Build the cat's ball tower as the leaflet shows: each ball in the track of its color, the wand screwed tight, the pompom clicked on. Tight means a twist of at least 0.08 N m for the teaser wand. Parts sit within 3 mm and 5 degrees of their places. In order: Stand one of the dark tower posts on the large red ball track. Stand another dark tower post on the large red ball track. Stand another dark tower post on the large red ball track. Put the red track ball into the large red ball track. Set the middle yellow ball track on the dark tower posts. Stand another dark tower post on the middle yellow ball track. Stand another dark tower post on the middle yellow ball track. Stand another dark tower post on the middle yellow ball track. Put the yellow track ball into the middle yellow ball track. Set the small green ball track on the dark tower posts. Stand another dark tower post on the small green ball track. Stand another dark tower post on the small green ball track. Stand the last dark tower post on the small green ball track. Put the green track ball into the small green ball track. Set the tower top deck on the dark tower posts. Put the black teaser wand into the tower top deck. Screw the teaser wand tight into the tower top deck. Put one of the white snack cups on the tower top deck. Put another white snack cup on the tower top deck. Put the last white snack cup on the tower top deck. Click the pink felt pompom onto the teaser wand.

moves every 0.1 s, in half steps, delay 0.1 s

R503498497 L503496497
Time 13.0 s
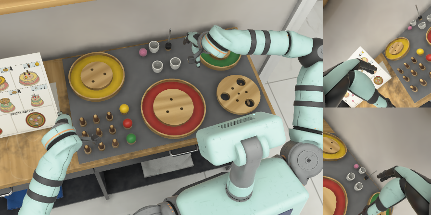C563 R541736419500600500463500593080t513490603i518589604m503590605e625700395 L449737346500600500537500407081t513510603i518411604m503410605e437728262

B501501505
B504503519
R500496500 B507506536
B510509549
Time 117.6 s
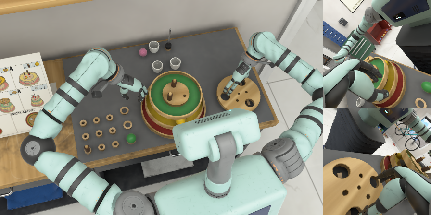C563 R590789419499600500428500430078t513494604i518585606m504585605e655749385 L491752383502600499400502503028t513481605i520440606m505440606e430727327

L422538443
L426546447
L432554450498500501500
L433560452
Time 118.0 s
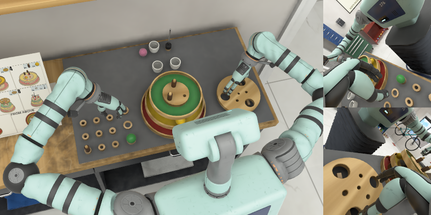C563 R590789419499600500428500430078t513494604i518585606m504585605e655749385 L474760371501600500400501503028t513481605i520440606m505440606e422730309

L436562452
L440562454501500502500e492502441
L445558460e495498451
L453552466
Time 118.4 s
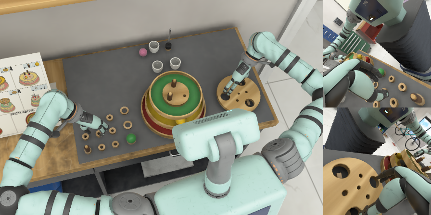C563 R589789419499600500428500430078t513494604i518585606m504585605e655749385 L460774361501600500400501503028t513481605i520441606m505440606e419731294

L469544476
L483536486
L494520492
L499504496500500503500
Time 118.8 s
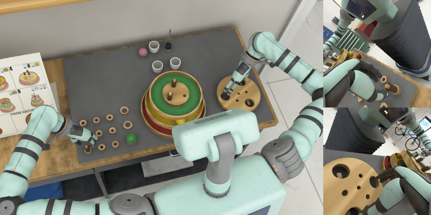C563 R589789419500600500428500430078t513494604i518585606m504585605e655749385 L452785356501600500400501503028t513481605i520441606m505440606e418732288

hold
hold
hold
hold
L503498500
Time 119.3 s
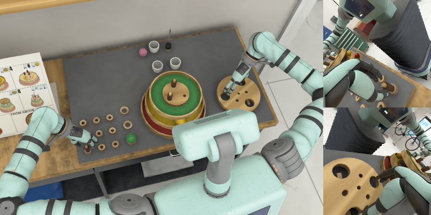C563 R589789419500600500428500430078t513494604i518585606m504585605e655749385 L452786355500600500400500503028t513481605i520441606m505440606e418732288

hold
L503496500
L502496499
hold
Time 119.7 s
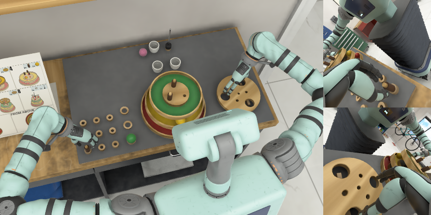C563 R589789419500600500428500430078t513494604i518585606m504585605e655749385 L452786356500600500400500503028t513481605i520441606m505440606e418733288

hold
L500512497t500493500i500507500m500506500
L500526497
L500530497i500507500m500506500
L502528499t500494499i500507499m500506499
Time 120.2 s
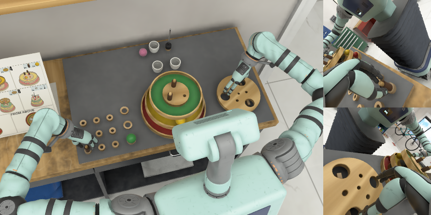C563 R590789419500600500428500430078t513494604i518585606m504585605e655749385 L452790356500600500400500503018t513476605i520446606m505445606e418734288

L502516499t500494500i500507500m500506500
Lt500499500i500502500m500505500
Lt500496499i499502499m500501499
Lt501491497i499504498m500502498
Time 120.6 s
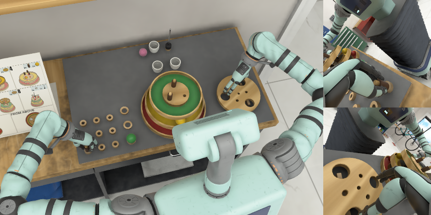C563 R590789419499600500428500430078t513494604i518585606m504585605e655749385 L452793355500600500400500503013t513475605i520450606m505449606e418736289

L499500498t501491497m500501498
Lt500494498i500503499
Li499504498
L502496499m500503499
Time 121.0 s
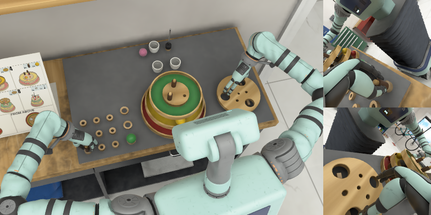C563 R589789419500600500428500430078t513494604i518585606m504585605e654749385 L452794356500600500400500503012t513473604i520449606m505448605e418736289

L502484499t501494498
L502472499
L512460498
L526454499
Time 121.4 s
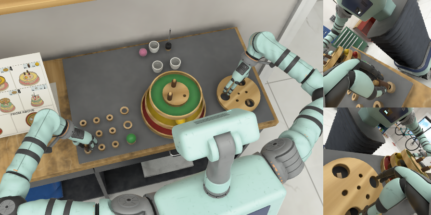C563 R589789419500600500428500430078t513494604i518585606m504585605e655749385 L453790356500600500400500503012t513474604i520450605m505449605e418735288

L545448504
L565444505
L579440506
L587438507t501492498
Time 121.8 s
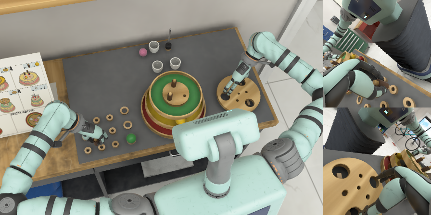C563 R589789419500600500428500430078t513494604i518585606m504585605e655749385 L464778357499600500400499503012t513474604i520450605m505449605e419732291

L589438509i499505499
L589438509e511492562
L590438510m500503499e514484566
L590442513
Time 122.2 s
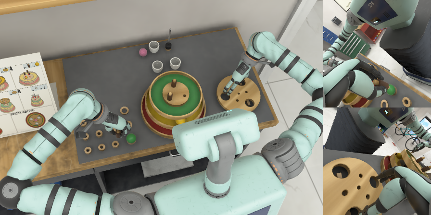C563 R589789419500600500428500430078t513494604i518585606m504585605e654749385 L484765359499600500400499503012t513473604i520449606m505448605e420730301

L592450525500500497500
L592458535
L590470547
L586482558
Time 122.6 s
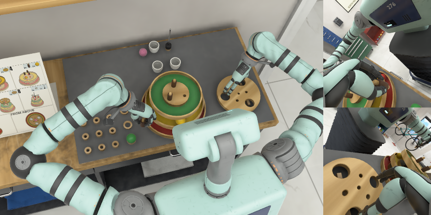C563 R590789419500600500428500430078t513494604i518585606m504585605e654749385 L504755366499600499400499503012t513473604i520450606m505448605e426727320

L583494566
L578504573502500499500
L575508576
L571510574
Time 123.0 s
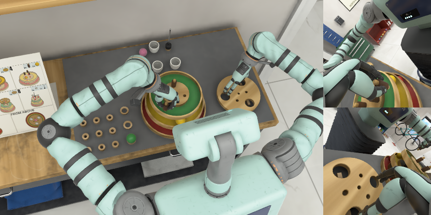C563 R590789419500600500428500430078t513494604i518585606m504585605e654749385 L522754381499600498400499504012t513473604i520450606m505448605e440726340

L565512568
L555512558e567504545
L538518541
L524522525
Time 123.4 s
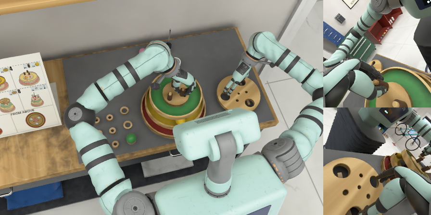C563 R590789419499600500428500430078t513494604i518585606m504585605e655749385 L536757395499600498400499504012t513473604i520450606m505448605e456727353

L509516511
hold
hold
hold
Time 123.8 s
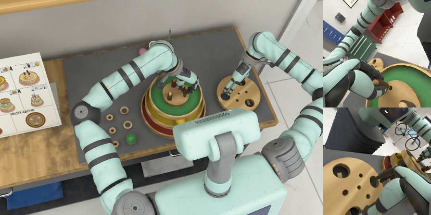C563 R590789419499600500428500430078t513494604i518585606m504585605e655749385 L538760398500600499400500503012t513473604i520450606m505448605e460729355

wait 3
L497498497
hold
hold
L499502496503500497500
L499508493505500496500
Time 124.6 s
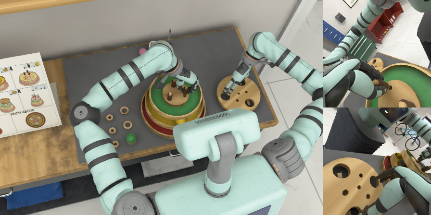C563 R590789419499600500428500430078t513494604i518585606m504585605e655749385 L538761398500600499400500503012t513473604i520450606m505448605e460729355

L498510494503500497500
L499512496
L499512498
L499510498
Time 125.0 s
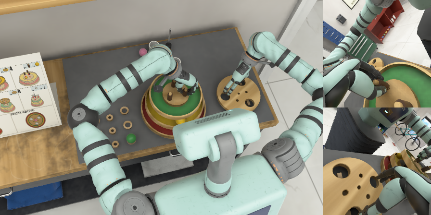C563 R590789419499600500428500430078t513494604i518585606m504585605e655749385 L538763397502600501400502503012t513473604i520450606m505448605e458732355

L500506497
hold
hold
L497496497t501495499i500504499m500502499
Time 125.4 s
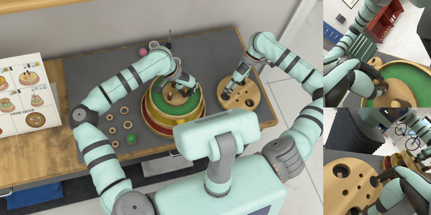C563 R590789419499600500428500430078t513494604i518585606m504585605e655749385 L538765397502600501400502503012t513473604i520450606m505449605e458733355

L497494497t500498500i500501500m500501500
Lt500501500i500499500m500499500
L500492497t500501500i499498500m500498500
L500478497t500502500i500498500m500498500
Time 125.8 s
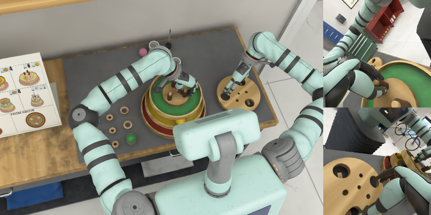C563 R590789419499600500428500430078t513494604i518585606m504585605e655749385 L537765397502600501400502503013t513474605i520449606m505448605e458733355

L499464496t500502500i500497500m500497500
L491452492t500505500i500493500m500495500
L479446484t500511500i500488500m500489500
L454454468500498500500t500514500i500485500m500486500
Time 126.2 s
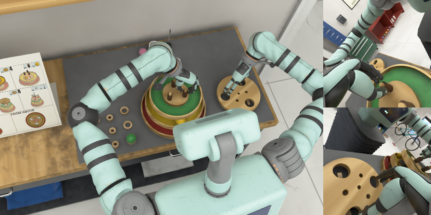C563 R590789419499600500428500430078t513494604i518585606m504585605e655749385 L537758397502600501400502503019t512477605i520445606m505445605e458729354

L431470453
L417486445498498501500
L414498442498496501500
L417518442
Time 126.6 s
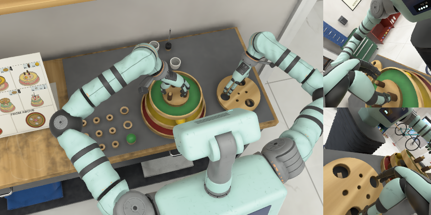C563 R590789419499600500428500430078t513494604i518585606m504585605e655749385 L524752388501600502400501502046t512490605i520431606m505431605e446726345

L419536445496498501500e436520431
L426554450496498501500e445526432
L433568455498498501500
L442576460498498501500
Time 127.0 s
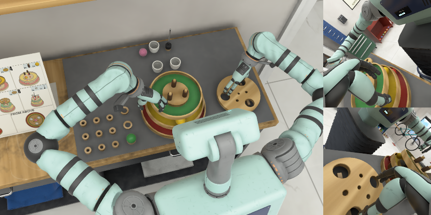C563 R590789419499600500428500430078t513494604i518585606m504585605e655749385 L506759377501600501400501499048t512491605i520430606m505431605e431730329

L448580463497498503500
L454574468497498503500
L464566473498498501500
L475556479
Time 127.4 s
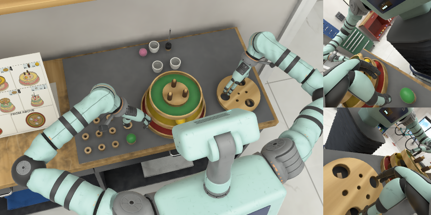C563 R590789419499600500428500430078t513494604i518585606m504585605e655749385 L494777369500600500400500497048t512491605i520430606m505431605e424739316

L485544489
L493524495
hold
hold
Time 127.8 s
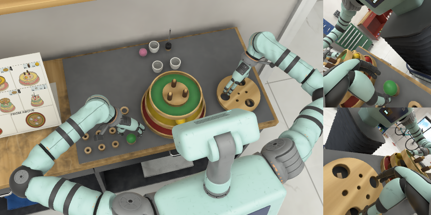C563 R590789419499600500428500430078t513494604i518585606m504585605e655749385 L490787366500600500400500497048t512491605i520430606m505431605e422743311

hold
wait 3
L502496499
hold
hold
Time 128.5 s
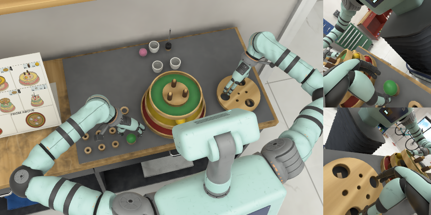C563 R590789419499600500428500430078t513494604i518585606m504585605e655749385 L491787367500600500400500497048t512491605i520430606m505431605e422743311

L500498497
L500500497t500496500i500502500m500503500
L500514497t500494500i500504500m500505500
L500528497m500505500
L499532498t500495500i500505500m500505500
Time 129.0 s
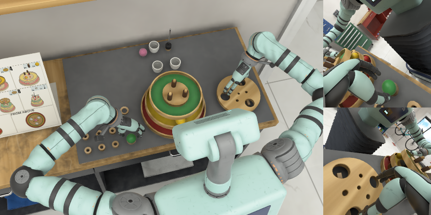C563 R590789419499600500428500430078t513494604i518585606m504585605e655749385 L491789367500600500400500497041t512487605i520433606m505434605e422744311

L499530498t500496500i500506500m500505500
L500518497t500496500i500506500m500505500
Lt500496500i500507500m500505500
Lt500496500i500502500m500499500
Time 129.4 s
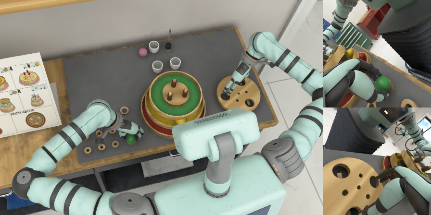C563 R590789419499600500428500430078t513494604i518585606m504585605e655749385 L491795366500600500400500497032t512483605i520438606m505439605e422748311

L499498498t500498499i500503499m500501499
Lt501493499i499504499m500503499
Lt501492499i499506499m500505499
Lt501492499i499506499
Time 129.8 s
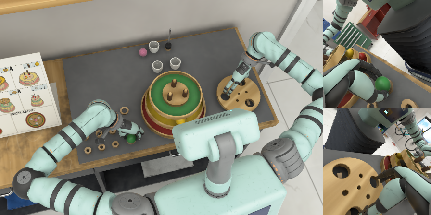C563 R590789419499600500428500430078t513494604i518585606m504585605e655749385 L491795367500600500400500497030t512482604i520439606m505439605e422748311

L499496498
L499486498
L502472499500498500500
L506460500500496500500
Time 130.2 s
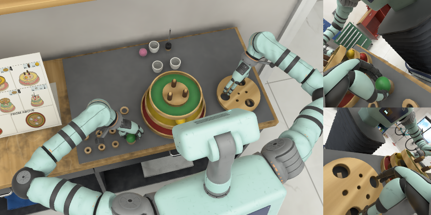C563 R590789419500600500428500430078t513494604i518585606m504585605e655749385 L491793367500600500400500497029t513482605i520440606m505440605e422747311

L513450502500496500500
L526440506500494500500
L539430512500492500500
L545422516500490500500
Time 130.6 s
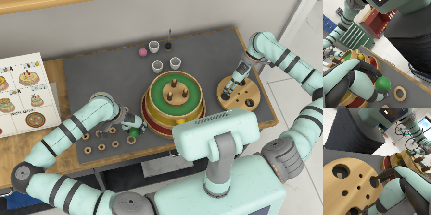C563 R590789419500600500428500430078t513494604i518585606m504585605e655749385 L495781368500600500400500492029t513482605i520440606m505440605e423742314

L554420520500488500500
L563426522502488499500e531456555
L572436523500488497500
L581454528500488497500
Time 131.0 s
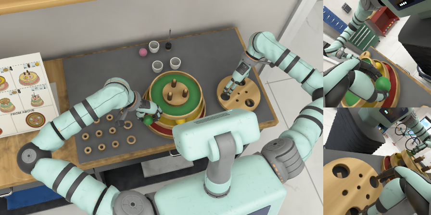C563 R590789419500600500428500430078t513494604i518585606m504585605e655749385 L508765373499600500401499484029t513482605i520440606m505440605e428733325

L588474533502488499500
L588488533502488499500
L581498528502488499500
L561514519502490499500
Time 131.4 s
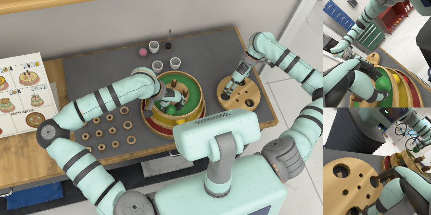C563 R590789419500600500428500430078t513494604i518585606m504585605e654749385 L527760381500600499403499475029t513482605i520440606m505440605e440727340

L536528511502494499500
L514532504
L502528499
L497516497
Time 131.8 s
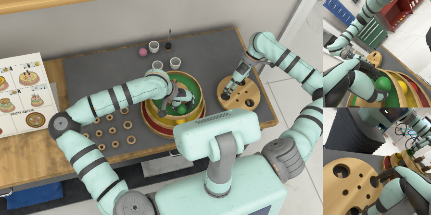C563 R590789419499600500428500430078t513494604i518585606m504585605e654749385 L534766383500600499404500471029t513482605i520440606m505440605e446729346

hold
hold
R500510497t500504501i500498500m500496501 L500496497t500494499i500504499m500503499
R500526497t500506501i500496500m500494501 L500494497t500498500i500501500m500501500
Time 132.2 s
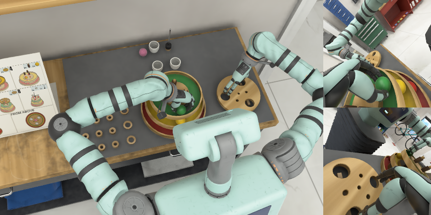C563 R590789419499600500428500430078t513494604i518585606m504585605e655749385 L534768383500600499404500471029t513482605i520440606m505440605e446730346

R499530498t500506500i500496500m500495500 Lt500501500i500499500m500499500
R499526498i500496500m500496500 L499492498t500501500i500498500m500498500
R500514497t500503500i500496500m500496500 L499478498t500502500i500498500m500498500
R499502496t500505500m500495500 L497464497502498499500t500502500i500497500m500497500
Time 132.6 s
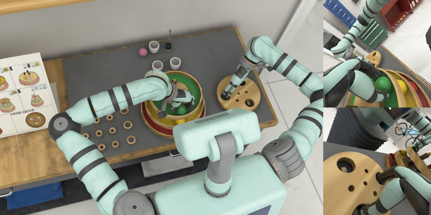C563 R590796420499600500428500430066t513500604i518579606m504579605e654752385 L534767383500600499404500471033t512484605i520438606m505438605e446730346

Rt500505500i500497500m500495500 L488452502501494502500t500505500i500494500m500495500
Ri500496500m500495500 L477448509501490502500t500505500m500495500
Rt500499500m500500499 L453458524500486500500
Ri500496500m500501500 L429470540500482500500
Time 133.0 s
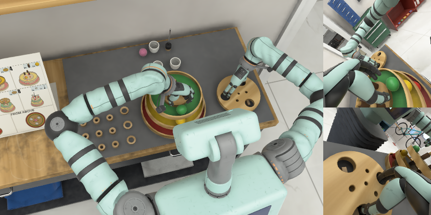C563 R590796419499600500428500430059t513503604i518575606m504575606e654753385 L530757385500600500406500466042t512488605i520433606m505433605e445724345

Rt500508500i500497500m500498500 L414482547500480500500
Rt501523499i500488500m500492500 L406492551500478500500
Rt502535494i499480498m500488498 L408498552500478500500
Rt503536492i499478497m500487497 L409504551501478502500
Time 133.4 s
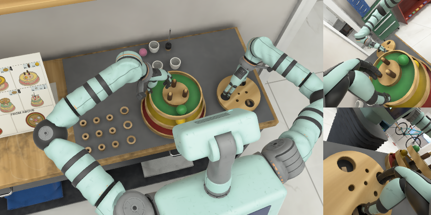C563 R590796419499600500428500430055t512506605i518573606m504574605e654753385 L511754397500600499413500451044t512489605i520432606m505433605e439724338

Rt503536492i500477497m500486498 L409508551501478502500
R500494497t503535491i500476496m500485497 L408510549501480502500
R500484497 L417512544501482502500
R499472498 L429514540501482502500
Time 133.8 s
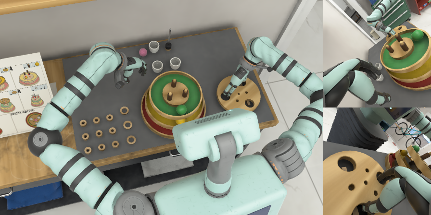C563 R590796419500600500428500430053t513507605i517573605m504574605e654753385 L491756408500600499421500438044t512489605i520432606m505433605e435726334

R495458497499504498500 L442512531501484502500
R485446495499508498500 L456510522501490502500
R471434491499512498500 L475504511501494502500
R460426490496514498500
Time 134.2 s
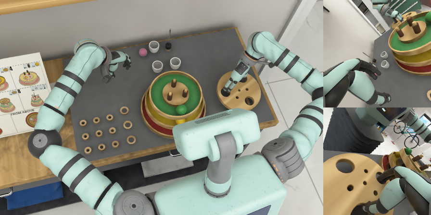C563 R587786419500600500425500433053t513507605i516572605m504573605e654748386 L480759415500600499428500431044t512489605i520432606m505433605e435729334

R453418488496516498500
R446412486496518498500
R440412485496520498500i501478497m499486498
R436416483496520498500
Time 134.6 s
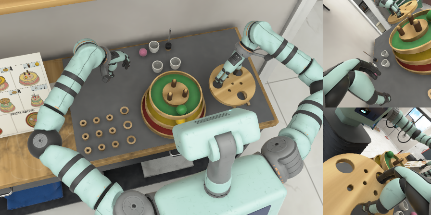C563 R576768417502600497417500444053t513507605i516572605m504573605e650741390 L479759415500600500428499430044t512489605i520432606m505433605e435729334

R430424483497518500500
R421436481497518500500
R411452479497520500500
R405468478497520500500
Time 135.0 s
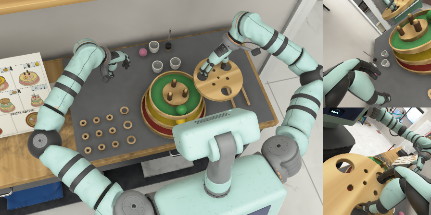C563 R560754413503600494410500456053t513507605i516572605m504573605e640735396 L479759415500600500428499430044t512489605i520432606m505433605e435729334

R404484477497518500500
R404494477497518500500
R411496479497516500500
R424500481498514501500
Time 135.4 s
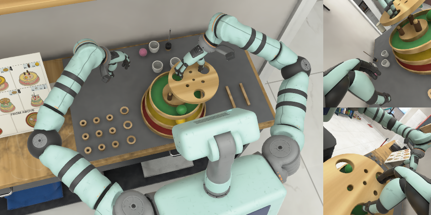C563 R538751408504600491405501470053t513507605i516572605m504573605e625733402 L479759415500600500428500430044t512489605i520432606m505433605e435729334

R449512486498510501500
R472522492498506501500
R490516498500504503500
hold
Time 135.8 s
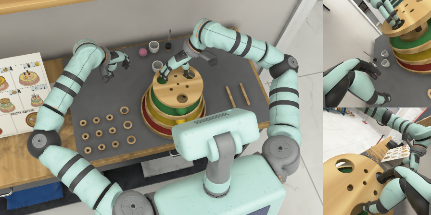C563 R528754406503599489403501476053t513507605i516572605m504573605e616734405 L479759415500600500428500430044t512489605i520432606m505433605e435729334

Rt501535492i502478497m499486498
R502496496
R500498497
R500504500500498500500
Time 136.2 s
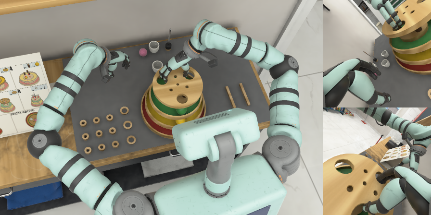C563 R528755406502599490403500476053t512507605i517572605m504574605e616735405 L479759415500600500428500430044t512489605i520432606m505433605e435729334

R500510500500496500500
R500514500500496500500
R502512499
R500510497
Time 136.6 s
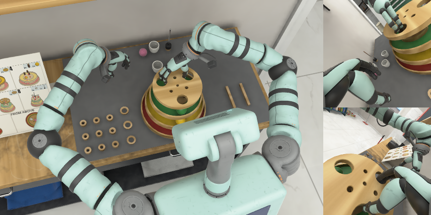C563 R528758407503599490403500474053t511507605i518572605m504574605e616737405 L479760415500600500428500430044t512489605i520432606m505433605e434729334

R500510497
R500506497t504535492m498485498
hold
hold
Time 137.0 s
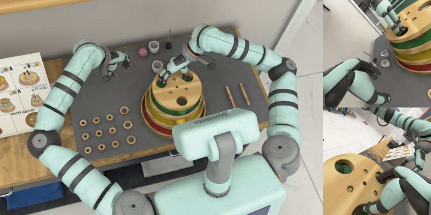C563 R528760407503599490403500474053t512507605i518572605m504574605e616739405 L479759415500600500428500430044t512489605i520432606m505433605e434729334

hold
Rt503532493i500480498m499487498
R502494499t501515499i500491500m499494500
Rt500499500i501500500m500501500
R502492496i501501500
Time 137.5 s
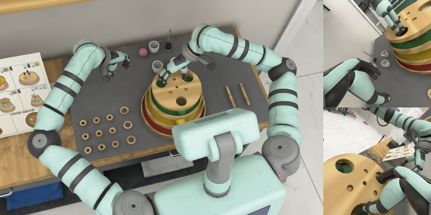C563 R528760407503599490403500474054t513507605i517572606m504574605e616739405 L479759415500600500428500430044t512489605i520432606m505433605e434729334

R502480496t500499500i501502500m500502500
R500468497t500499500i500502500m500502500
R502458499t500497500i500503500m500504500
R502456499t500491499i500509500m500509500
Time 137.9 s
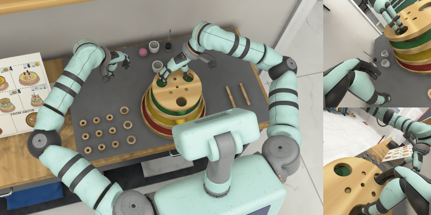C563 R528756406503599490403500474059t513504605i518575606m504576605e616737405 L479759415500600500428500430044t512489605i520432606m505433605e434729334

R500472497t500490500i500511500m500511500
Rt500493500i500507500m499507500
Ri500501500m499501500
Ri500498500m500497500
